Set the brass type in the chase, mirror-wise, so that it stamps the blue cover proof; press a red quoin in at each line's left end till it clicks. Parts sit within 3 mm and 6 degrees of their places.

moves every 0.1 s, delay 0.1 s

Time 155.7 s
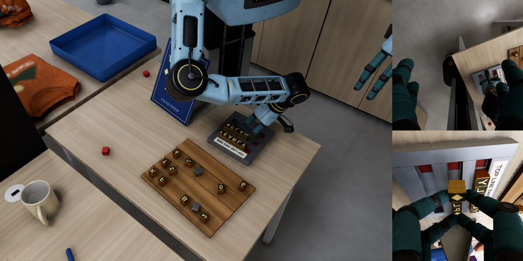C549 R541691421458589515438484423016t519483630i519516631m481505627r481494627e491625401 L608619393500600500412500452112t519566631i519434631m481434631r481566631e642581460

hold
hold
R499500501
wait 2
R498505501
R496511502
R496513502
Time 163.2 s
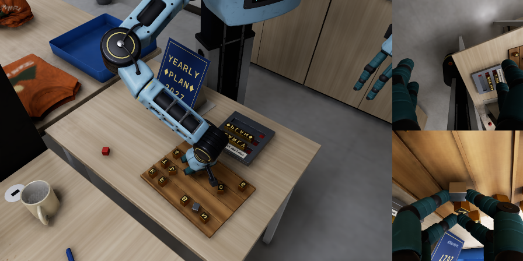C549 R498696391483591539408500460016t519484630i519517631m481505627r481493627e453608408 L608619393500600500412500452112t519566631i519434631m481434631r481566631e642581460

R522478535499491503500t500512496i500480492r500507497
R532484552498487504500
R540491565498484505500
R543495571498482505500i500481492m500493497
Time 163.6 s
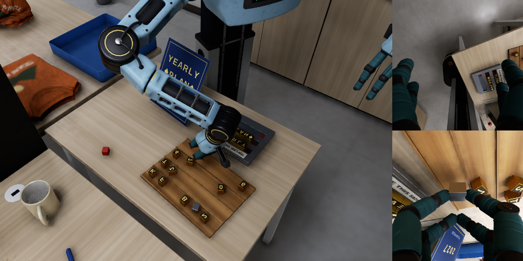C549 R506691404475591534414495449016t519484631i519517631m481505627r481493628e454609407 L608619393500600500412500452112t519566631i519434631m481434631r481566631e642581460

R545498573497481505500t500511496m500494497r500506497
R545499573497481504500e548537491
R544500572496482504500i500482493m500495498r500505498
R542501568496483504500t500510497
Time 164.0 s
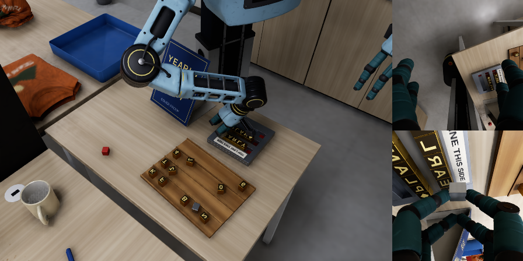C549 R520691428463590524428489432016t519484631i519517631m481505628r481493628e468621405 L608619393500600500412500452112t519566631i519434631m481434631r481566631e642581460

R534503555497486503500i500483493
R524505540498490502500
R513504523m500495498r500504498
Rt500509496i500484494m500496498
